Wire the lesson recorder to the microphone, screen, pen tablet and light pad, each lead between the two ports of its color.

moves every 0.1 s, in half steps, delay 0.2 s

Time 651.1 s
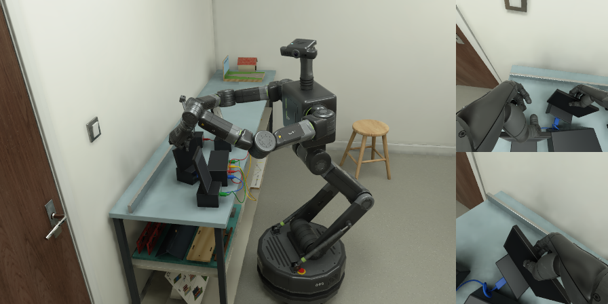C528 R438725686524594474404526507003t522542623i520564626m504558625r488550620l473554608e491688765 L443690638519577561592464516013t517473607i517433608m506456574r490460566l479461559e527680605

R504486503
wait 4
R504498501500500500500t499521490i500485495m500493497r500499500
Rt500501500i500499500m500499500r500499500
Rt500499500i500501500m500501500r500501500l500501500
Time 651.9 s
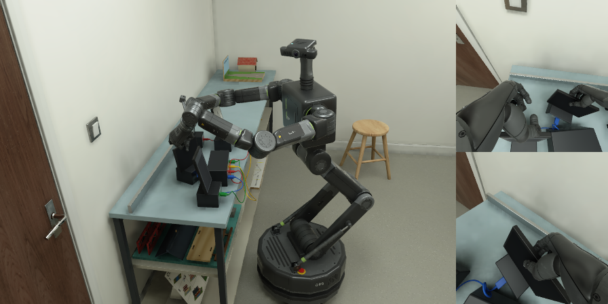C528 R438725686524594474404526507003t522542623i520564626m504558625r488551620l473554608e491688765 L443690638519577561592464516013t517473607i517433608m506456574r490460566l479461559e527680605

Rt500498500i500501500m500501500r500502500l500502500
Rt499497500i500499499m500501499r500502499l500503500
Rt499496500i500499499m500500499r500502499l500504500
Rt497488501i501503498m501506498r500509500l499509501
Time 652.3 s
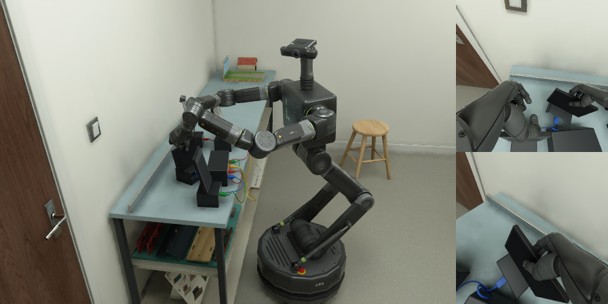C528 R437724686523594474404525507010t522541623i519570627m503562627r488553621l473555608e491688765 L444690638519577561592464516013t517473607i517433608m506456574r490460566l479461559e527680605

Rt495483501i501507498m501512498r500516500l499516501
Rt495483501i502509498m501515497r500521500l499515501
Rt496488500i502508498m500510499r500514501l500512500
Ri501505499m500502500l500507500
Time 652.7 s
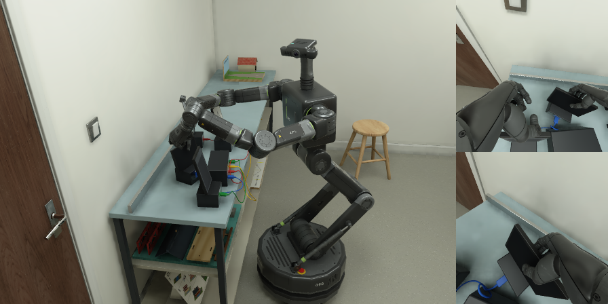C528 R437724686523594474404526507027t520530624i520575625m504569625r488563621l472565609e491688765 L444690638519577561592464516013t517473607i517433608m506456574r490460566l479461559e527680605

Ri500499501m500497501r500501501
Ri499495501
Rt499500501i500493501
hold
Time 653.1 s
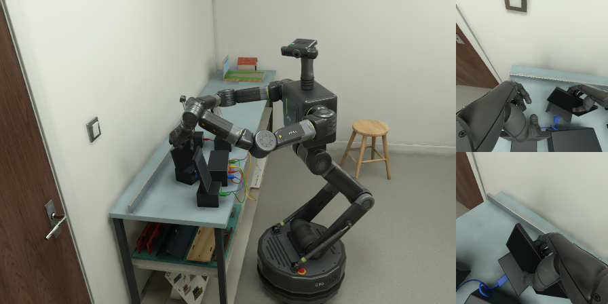C528 R438725686524594474404526507045t516518624i521582625m504576625r488576622l472577609e491688764 L444690638519577561592464516013t517473607i517433608m506456574r490460566l479461559e527680605

R502498500
Ri500497500
Rt500496499i500501500m500504500r500503500l500504500 Lt500503500i500497500
R504494501t500491499i499508500m500509500r500509500l501506500 Lt499508501i499492500
R504486503499500496500t500488500i499514500m500512500r500512500l500511500 Lt498513503i498487503
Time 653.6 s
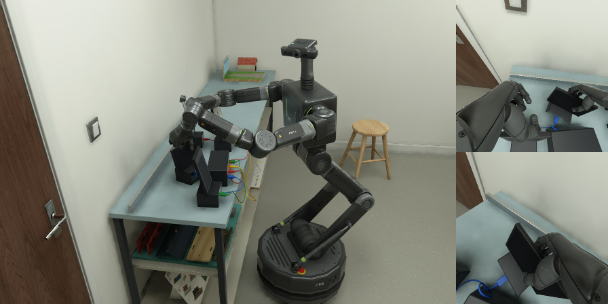C528 R438725686524594474404526507042t515518625i521577625m504575625r488576622l472578609e491688764 L444690638519577561592464516013t517473607i517433608m506456574r490460566l479461559e527680605

R495464507i500510500 Lt497516511i498484512
R486442511i500504500 Lt499514513i499489513
R481426513t500498500l500501500 Lt499509510
R486422511i500499500l500501500 L504492501t498503504i500498503
